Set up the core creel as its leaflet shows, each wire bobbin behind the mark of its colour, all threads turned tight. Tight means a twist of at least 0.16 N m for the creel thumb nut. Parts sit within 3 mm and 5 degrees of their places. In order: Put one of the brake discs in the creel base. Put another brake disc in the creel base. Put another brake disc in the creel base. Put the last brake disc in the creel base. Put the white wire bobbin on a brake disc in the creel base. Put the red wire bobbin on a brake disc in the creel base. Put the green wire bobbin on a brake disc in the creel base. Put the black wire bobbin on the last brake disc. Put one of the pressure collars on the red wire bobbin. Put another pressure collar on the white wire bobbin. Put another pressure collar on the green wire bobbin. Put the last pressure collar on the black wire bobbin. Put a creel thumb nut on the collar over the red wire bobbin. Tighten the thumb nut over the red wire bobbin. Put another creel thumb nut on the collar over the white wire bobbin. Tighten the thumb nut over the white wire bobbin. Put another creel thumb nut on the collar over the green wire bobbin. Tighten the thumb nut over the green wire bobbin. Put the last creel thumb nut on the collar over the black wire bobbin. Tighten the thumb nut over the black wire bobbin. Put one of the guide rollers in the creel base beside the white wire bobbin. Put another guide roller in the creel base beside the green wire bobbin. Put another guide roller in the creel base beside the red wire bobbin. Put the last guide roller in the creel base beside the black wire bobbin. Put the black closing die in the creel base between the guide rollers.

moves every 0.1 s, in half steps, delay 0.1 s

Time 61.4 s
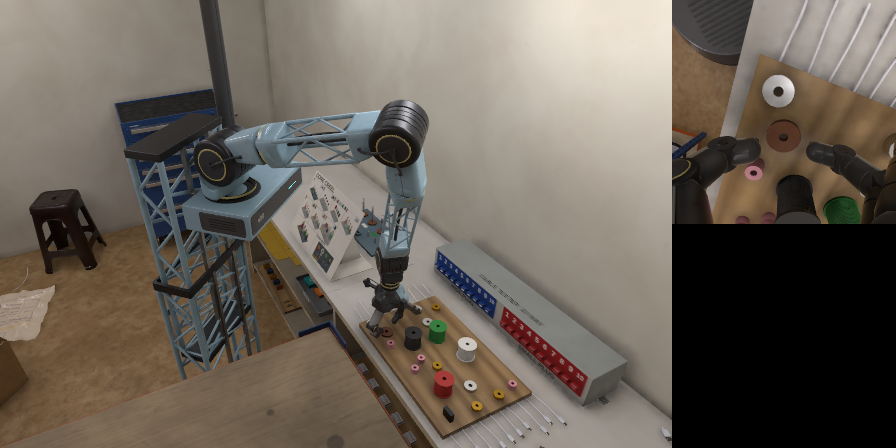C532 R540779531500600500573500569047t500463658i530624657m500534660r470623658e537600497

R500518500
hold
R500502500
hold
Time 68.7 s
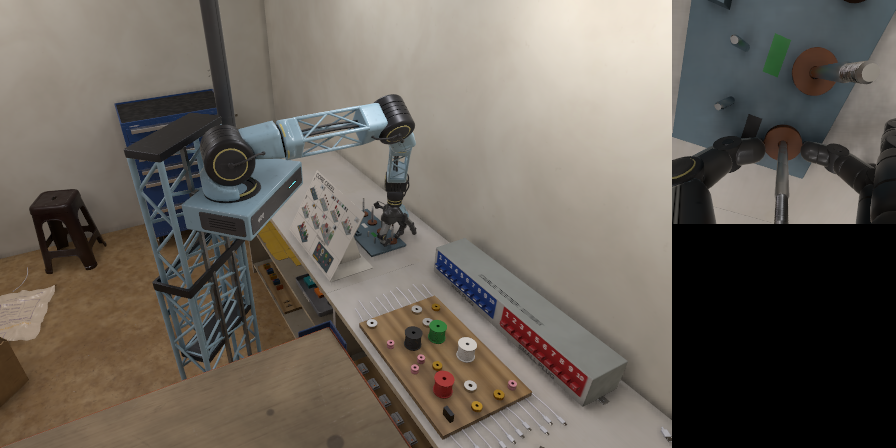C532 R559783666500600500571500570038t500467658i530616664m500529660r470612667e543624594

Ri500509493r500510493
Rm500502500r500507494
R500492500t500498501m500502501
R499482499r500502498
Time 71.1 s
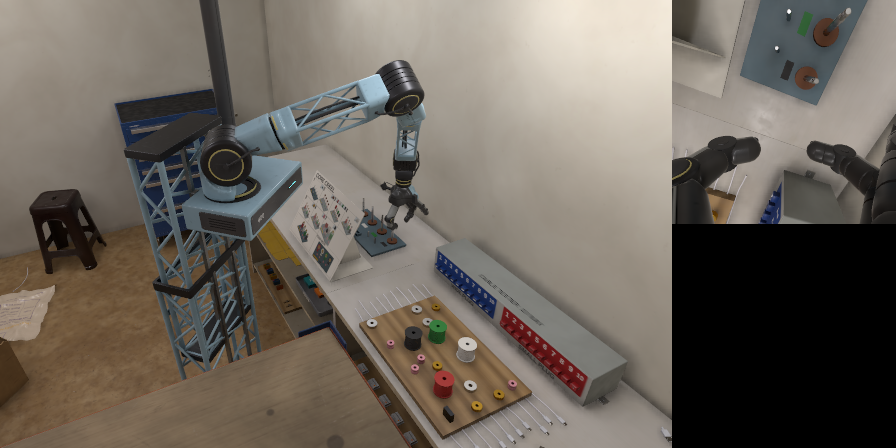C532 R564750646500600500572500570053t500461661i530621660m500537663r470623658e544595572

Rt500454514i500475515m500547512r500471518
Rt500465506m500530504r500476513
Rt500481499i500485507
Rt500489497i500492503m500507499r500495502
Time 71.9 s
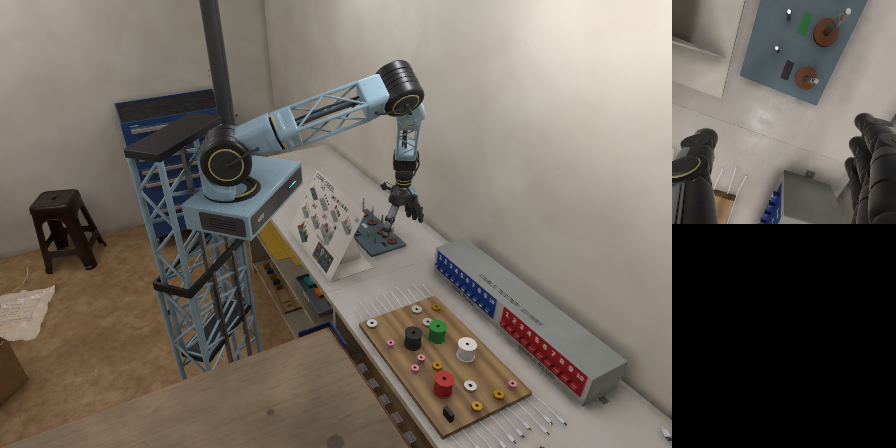C532 R564750646500600500572500570152t500408676i530590678m500588678r470590678e544595572

R509492465t500510500i500491500m500490500r500491500
R512488447t500510500i500491500m500490500r500490500
R517484424t500509500i500490500m500490500r500490500
R520482408t500507499i500490499m500490499r500490499
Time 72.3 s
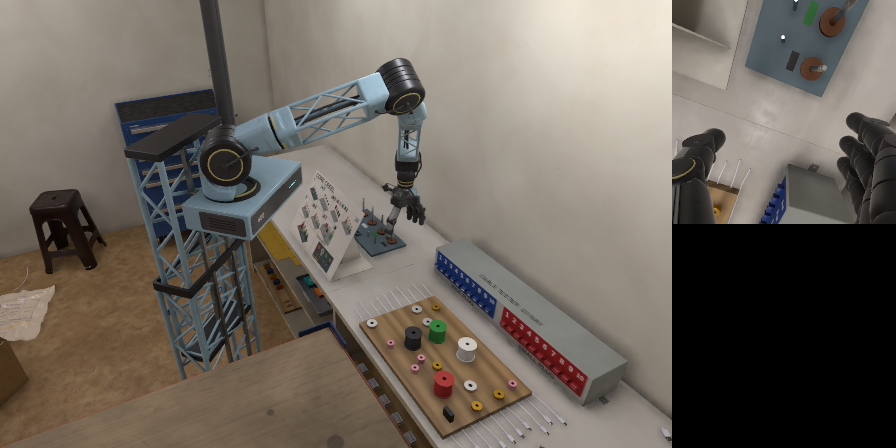C532 R566749638500600500571500570132t500420677i530578679m500575679r470577679e544591564

R523480392t500506499i500489499m500489499r500490499e498472412
R524480385t500506499i500490500m500489500r500490500e496474405
R523482381t500507499i500490500m500489500r500489500e491474404
R517484381t500508499i500489500m500489500r500489500e487476409
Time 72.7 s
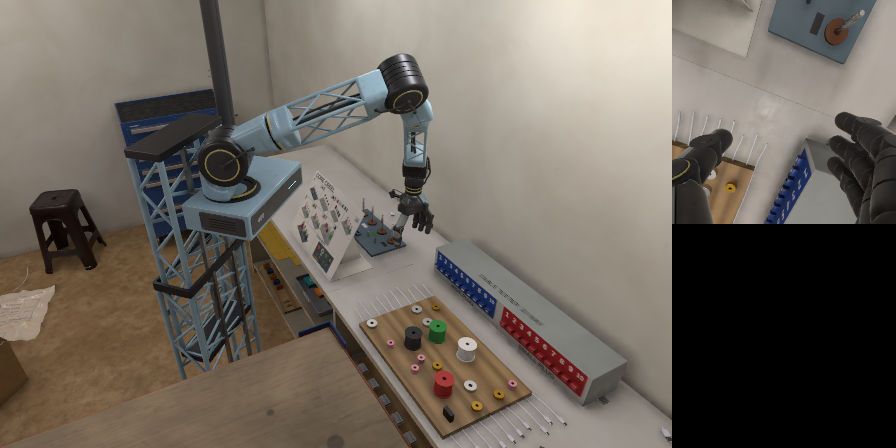C532 R571745615500600500571500570111t500428676i530564678m500562678r470565678e543584546

R515488380t500509500i500488500m500489500r500489500
R515494380500502500500t500510500i500488500m500489500r500489500
R514498379t500510500i500489500m500495500r500489500
R514500379t500510500i500495500m500495500r500495500e480494411
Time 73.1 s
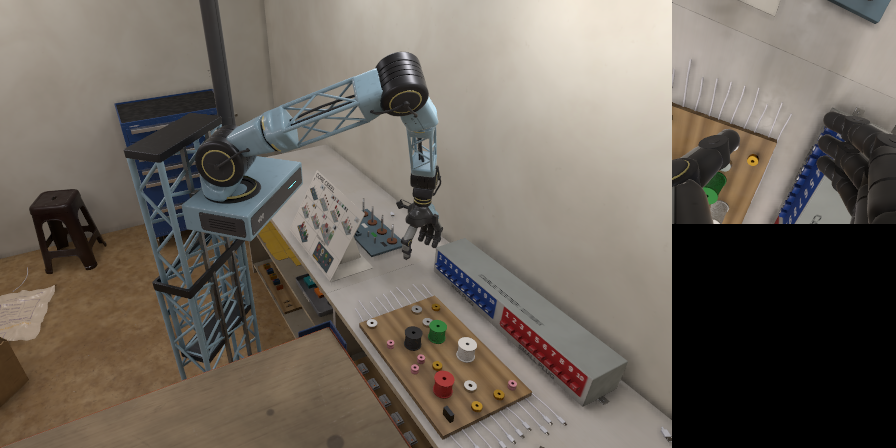C532 R574743590501600500572499570088t500438676i530550678m500549678r470551678e539580528

R518502380t500510500i500496500m500496500r500495500
R523506381t500510500m500497500
R528508381t500501500r500498500
R531510383t500509500i500493500m500494500r500494500e478518414
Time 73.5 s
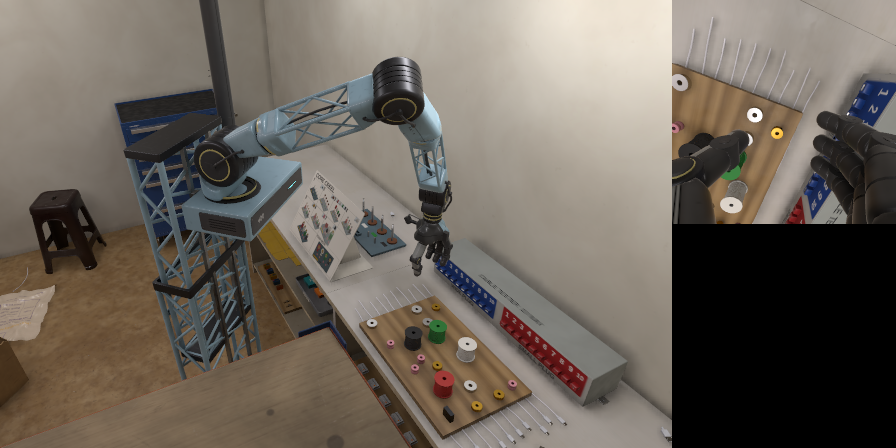C532 R578743565500600500572500569073t500449676i530545678m500545678r470545678e535581510

R534510383t500502500i500499500m500499500r500499500
R537510383t500502500
R539514387t500501500r500502500
R541514387e476536428
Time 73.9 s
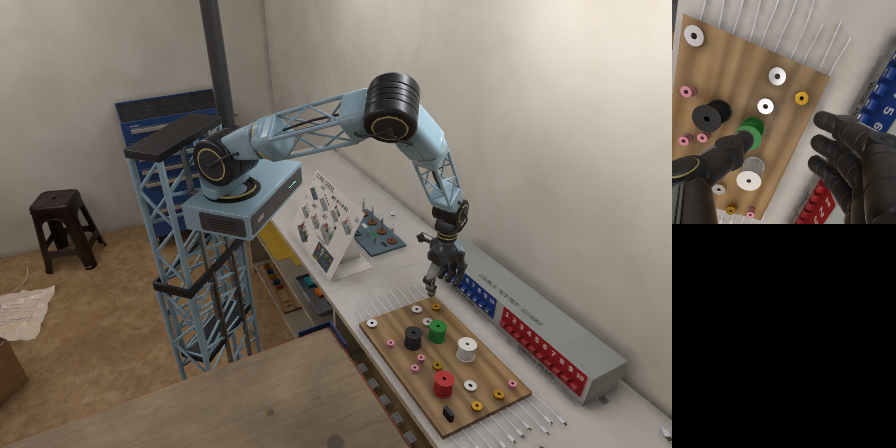C532 R586745540500600500572500569068t500452676i530543678m500543678r470543678e530586493

R541518387m500501500
R541524387t500501500
R538532400
R534542413
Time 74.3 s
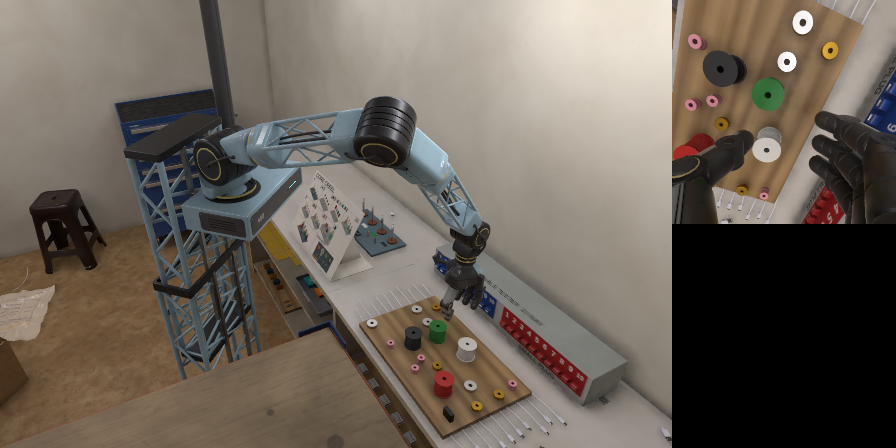C532 R594750516500600500572500569068t500452676i530544678m500544678r470544678e526596480

R524550436
R513552461e503556481
R506544484e504542490
R503532497e507526501
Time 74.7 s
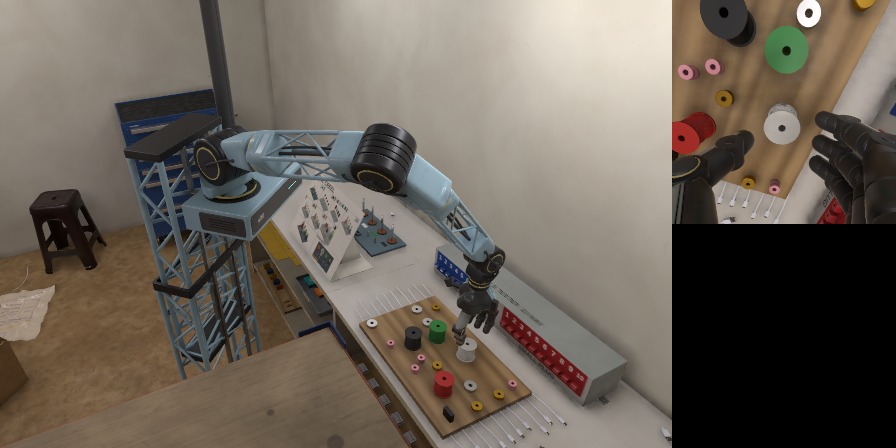C532 R599760504499600500572500569068t500453676i530544678m500544678r470544678e526607475

R501516501e507510507
Re502498504
hold
hold
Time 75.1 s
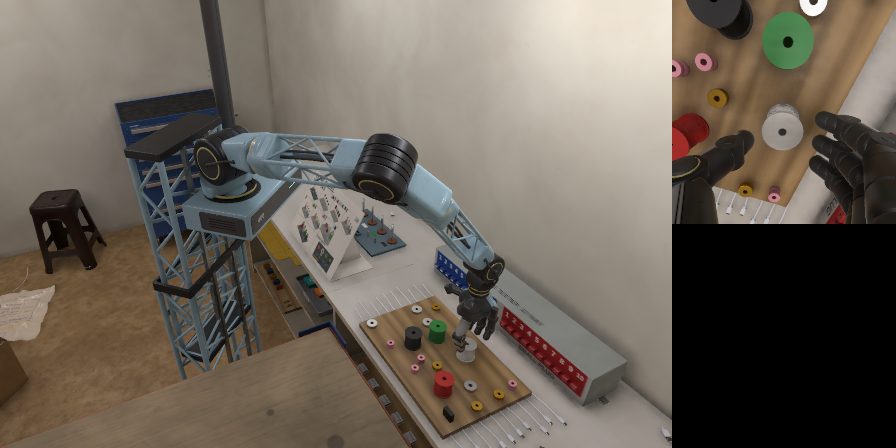C532 R599763504500600500572500569068t500453676i530544678m500544678r470544678e527608476

R497508500
R496518499
R496532499
R497538500
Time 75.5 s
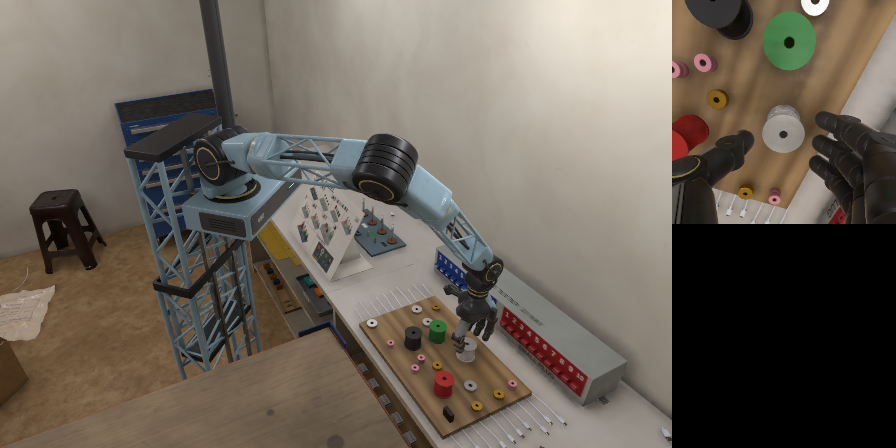C532 R598766504500600499572500569068t500453676i530544678m500544678r470544678e528611477

R499534501
R500520500
hold
R499502499
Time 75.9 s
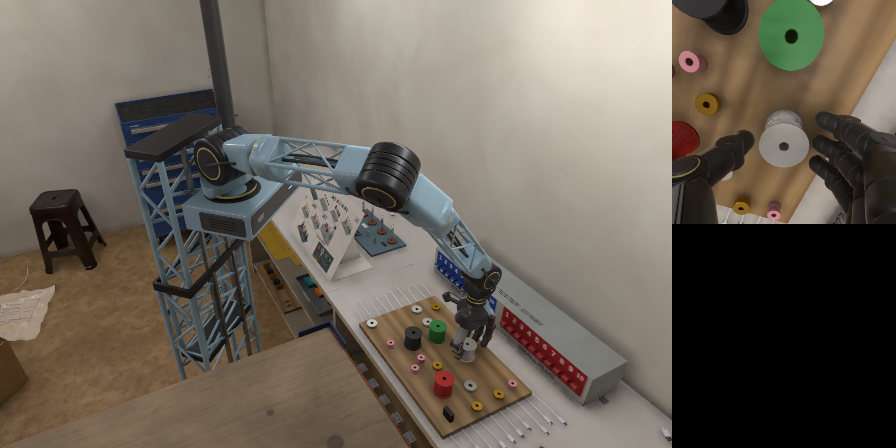C532 R598772504500600500572500569068t500453676i530544678m500544678r470544678e529614477

hold
Rt500502500i500498500m500499500r500498500
R500500500t500505500i500495500m500495500r500495500
Rt500508500i500492500m500492500r500492500
Rt500511500i500490500m500489500r500490500
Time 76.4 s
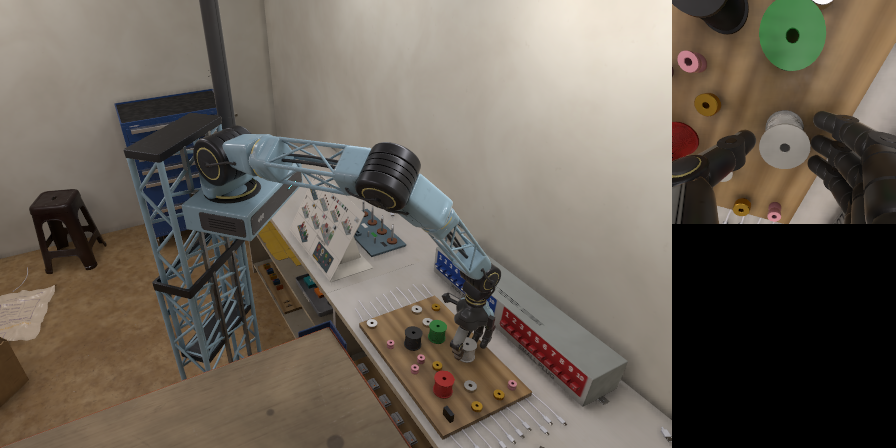C532 R598772504500600499572500569060t500456676i530540678m500540678r470540678e529614477

Rt500512500i500489500m500488500r500489500
Rt500512500i500490500m500490500r500490500
Rt500502499i500501500m500500499r500500499
Rt500504498i500501499m500498499r500501499
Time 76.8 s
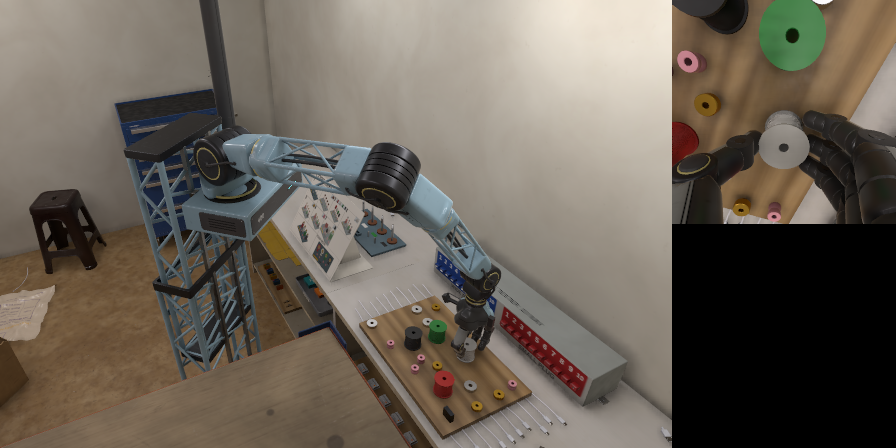C532 R598772504500600500572500569045t500465676i530529678m500534678r470529678e529614477

Rt500508497i500500499m500495498r500500499
Ri500497499
Rt500510498i500495500m500491499r500495500
hold
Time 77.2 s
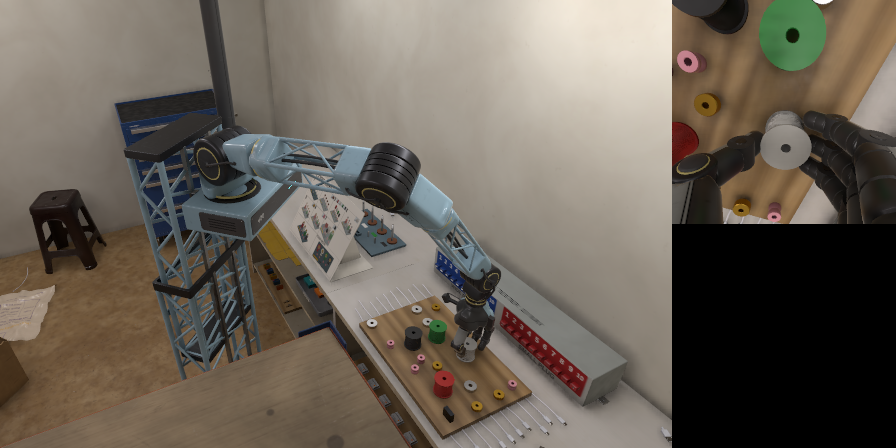C532 R598772504500600500572500569044t500467675i530529677m500535678r470529677e529614477

Ri500497500m500489498r500496500
Rt500509498i500497499m500488497r500497499
Rm500487497
R500498500r500498500
R500490500i500499500
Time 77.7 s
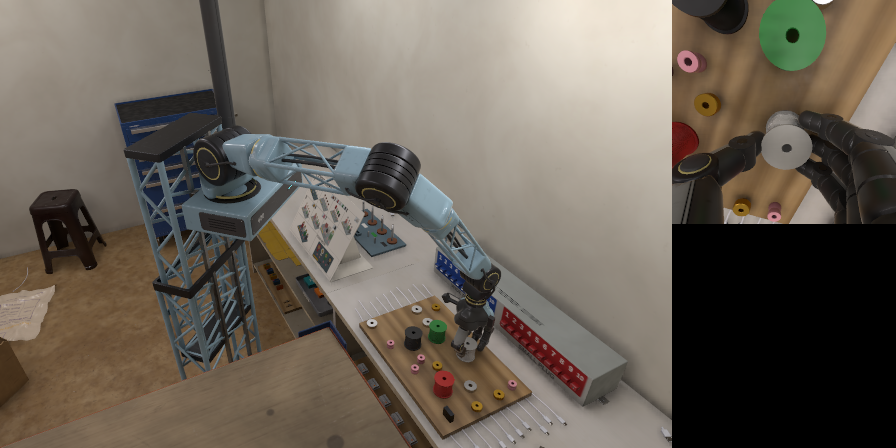C532 R598772504500600500572500569043t500468675i530525676m500535678r470524676e529614477

R500480500
R500458500
R499436501
R499410507e477434490
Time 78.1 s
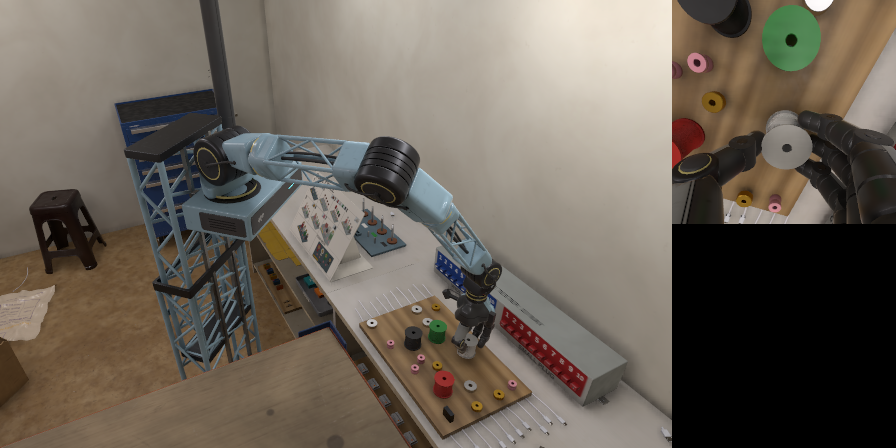C532 R598764504500600499572500569043t500468675i530524676m500535678r470523677e527607477

R494396519
R487398545501500501500
R479412572
R472438601
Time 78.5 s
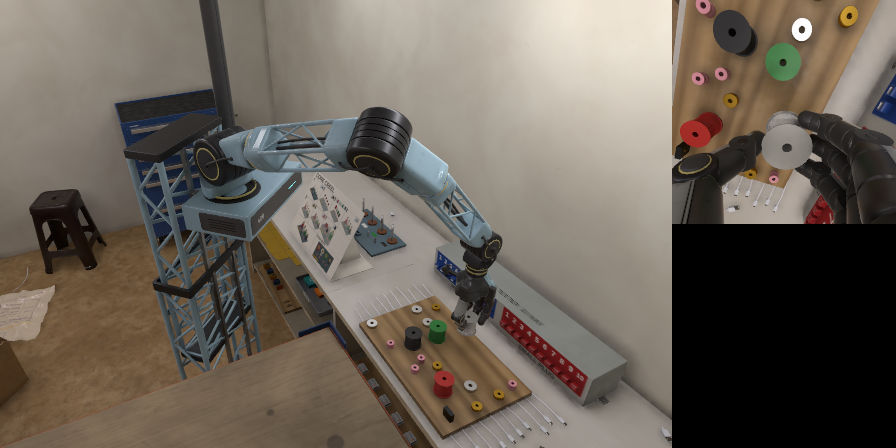C532 R596744513501600500572500569043t500468675i530524676m500535678r470523677e524591479

R467458615e516448557
R464478625e524464564
R462488627e528472571
R461496628e531480576
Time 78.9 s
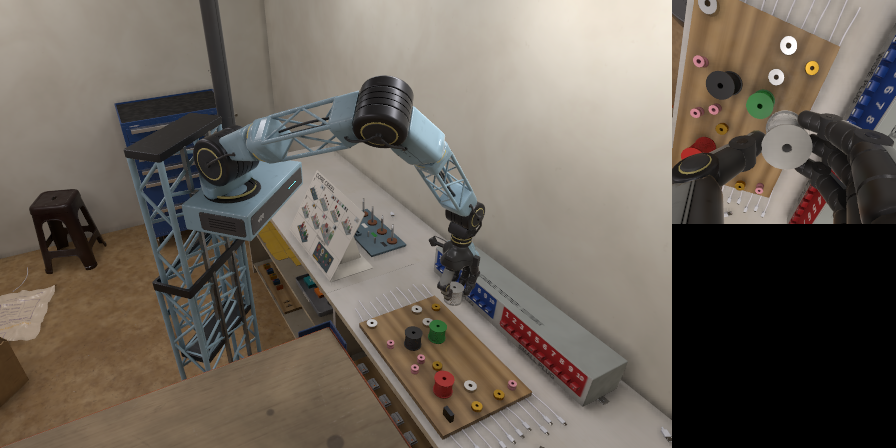C532 R588738538501600500572500569043t500468675i530524676m500535678r470523677e528581493

R462498627e532484579
R462498627e531488583
R462498627e528490586
R461498628e525492589
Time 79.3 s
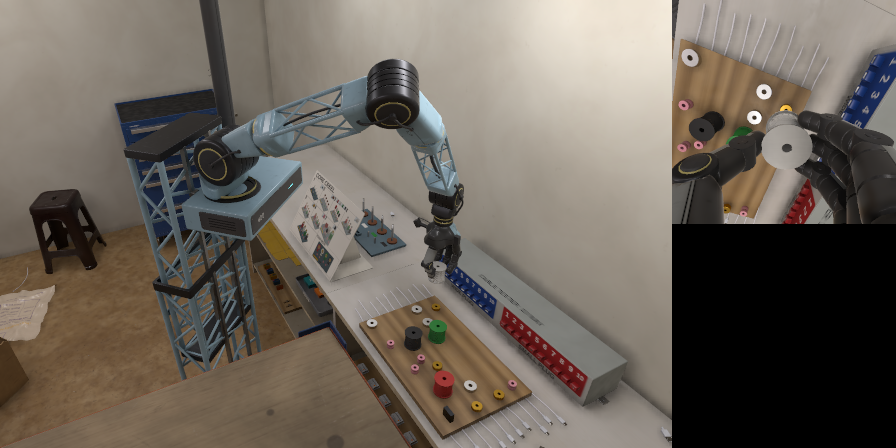C532 R580738565500600500572500569043t500468675i530524676m500535678r470523677e534578511

R462498627e522494589
R462496627e521498591
R462498627e517498592
R462498627e516504594
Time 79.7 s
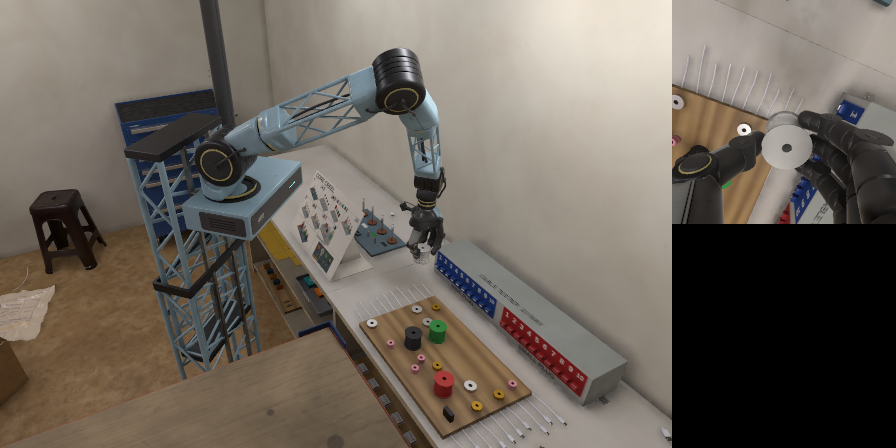C532 R573738592500600500572500569043t500468675i530524676m500535678r470523677e539577531

R462498627e513508594
R464496625m500486497e510510594
R462498627e507512594
R462498627e504516595
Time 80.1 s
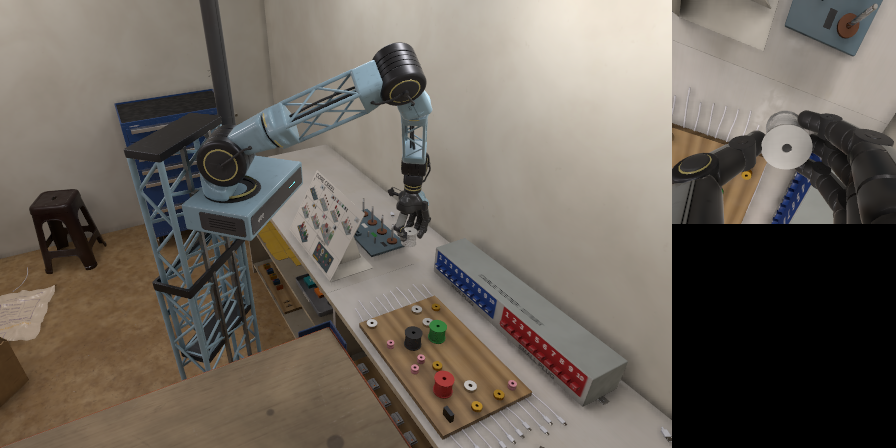C532 R565738619500600500572500569043t500468675i530524676m500535678r470523677e541579551

R462498627500500500500e500518594
R464498625e497520594
R464498625e494522594
R462498627e491524591
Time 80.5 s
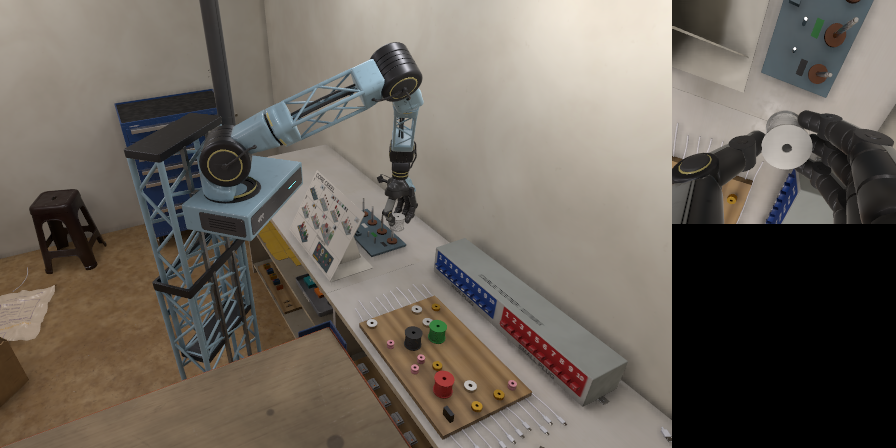C532 R557738646500600500572500569043t500468675i530524676m500535678r470523677e540583570

R461498626e489528591
R462498627e486530592
R462498627e482532593
R462502627e479536591
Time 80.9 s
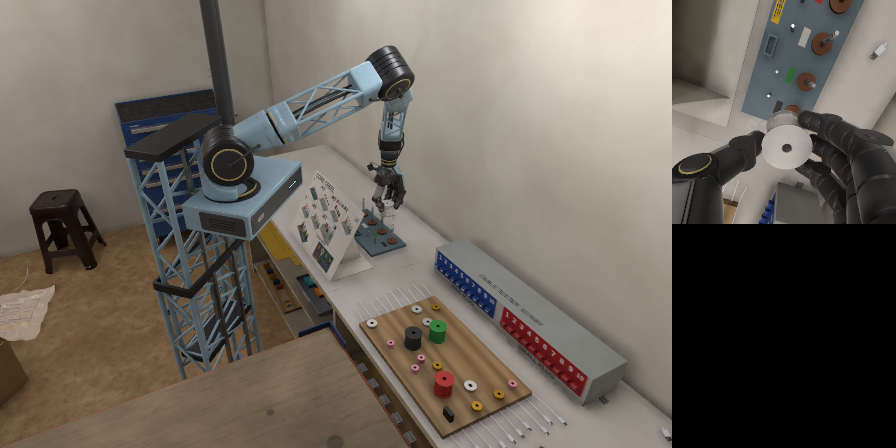C532 R549739672500600500572500569043t500468675i530524676m500535678r470523677e538590590

R464504625e477542589
R466512614e475546585
R469520601e474548581
R478530574e481546558
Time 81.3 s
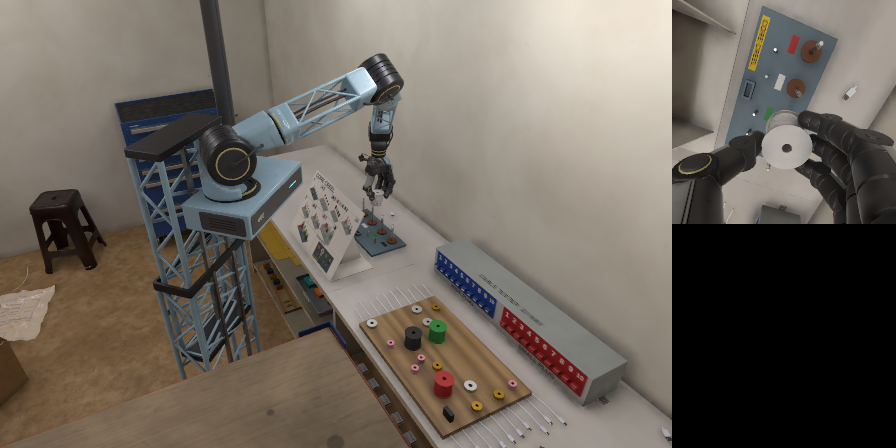C532 R542741697500600500572501569043t500468675i530524676m500535678r470523677e532600608

R486536546
R494534519
R499524504
R501512499
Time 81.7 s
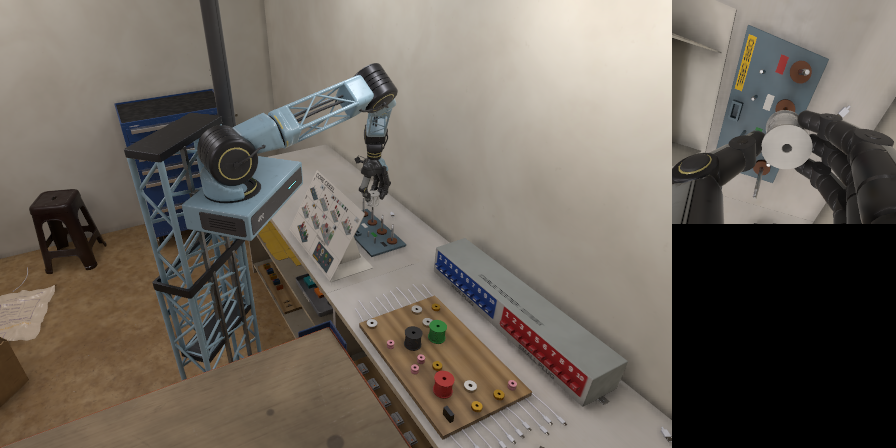C532 R540749703500600500572500569043t500468675i530524676m500535678r470523677e531607614

R500502497
hold
hold
R500504500
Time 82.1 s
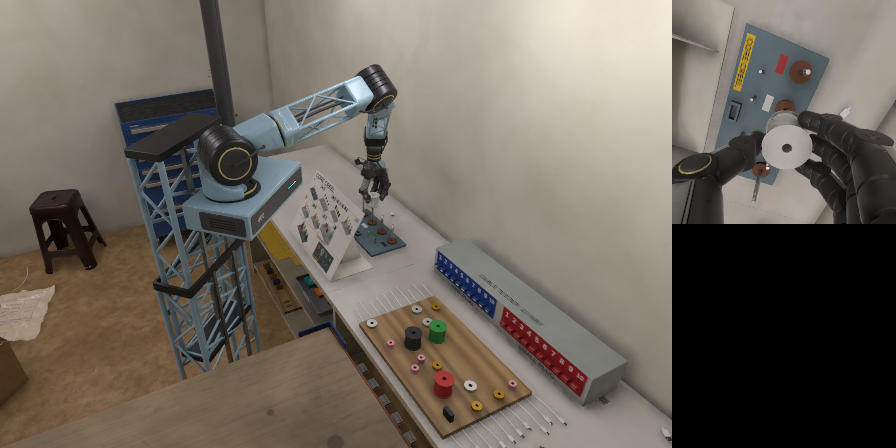C532 R540749703500600500572500569043t500468675i530524676m500535678r470523677e531607614

R500510500
R499518499
R499522499
R499532499
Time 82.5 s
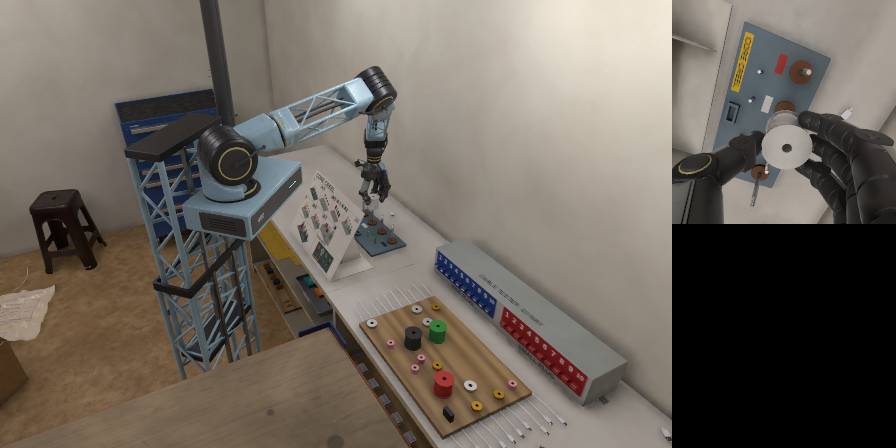C532 R540753703500600500572500569043t500468675i530524676m500535678r470523677e530610615

R499542499
R500550500e502544510
R499554499
R499552499
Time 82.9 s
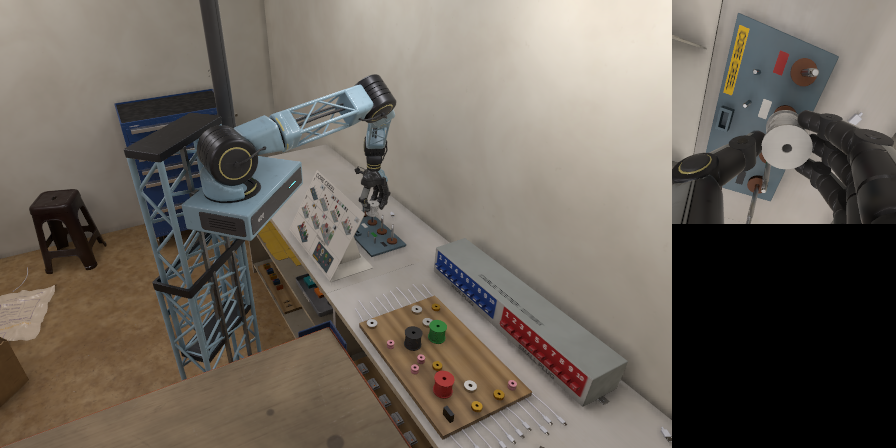C532 R540763703500600500572500569043t500468675i530524676m500535678r470523677e531618617

R499546499
R500532500
R501518499
hold
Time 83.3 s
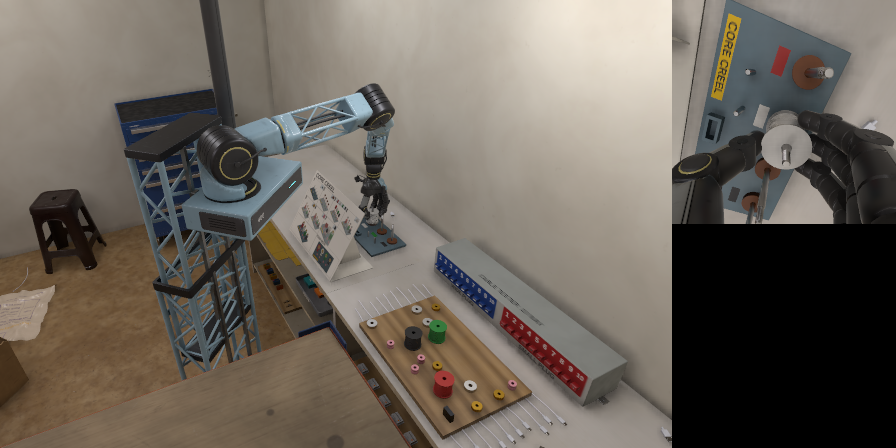C532 R540771703500600500572500569043t500468675i530524676m500534678r470523677e530623618

R500500500t500507499m500489498
Rt500502500m500496499
Rt500499500m500501500
Ri500501500r500501500
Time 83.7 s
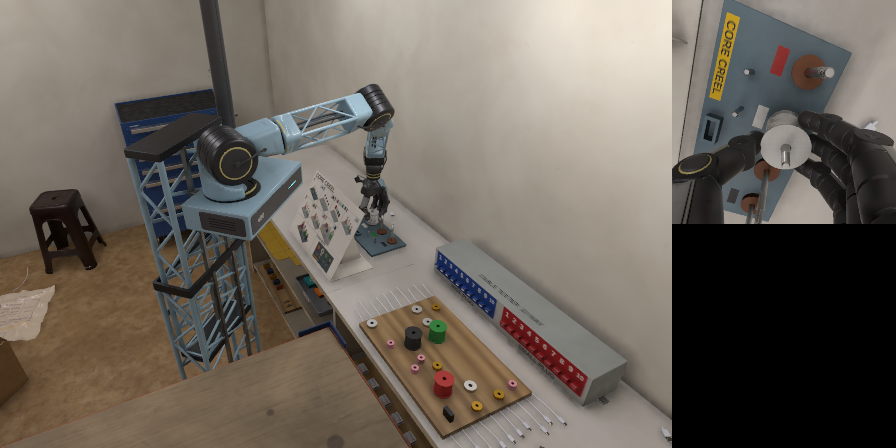C532 R540771703500600501572499569045t500467676i530524676m500535678r470523677e530623618

Ri500502500m500501500r500502500
Rt500499499m500501500
Rt500497500i500504500m500503500r500504500
Rt500493500i500510501m500506500r500510501
Rt500490500i500514501m500509500r500515501
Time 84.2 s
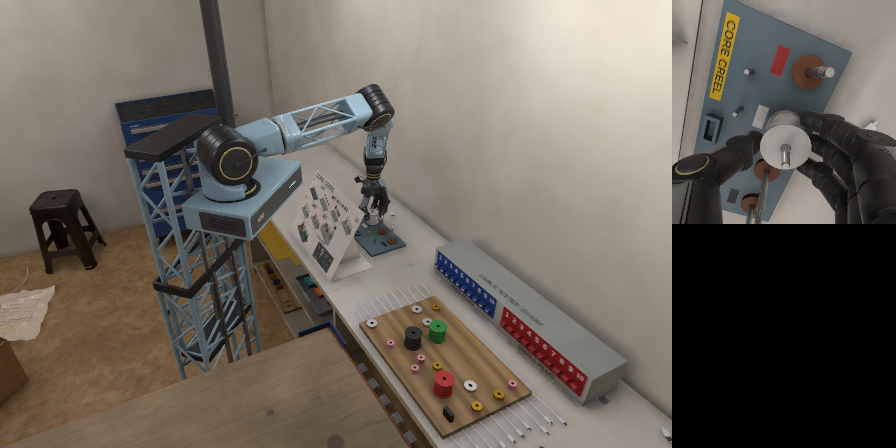C532 R540771703500600500572500569052t500463676i530529677m500539678r470528677e530623618

Rt500491500i500514501m500508500r500514501
Rm500504500
Rr500505500
Rm500499499
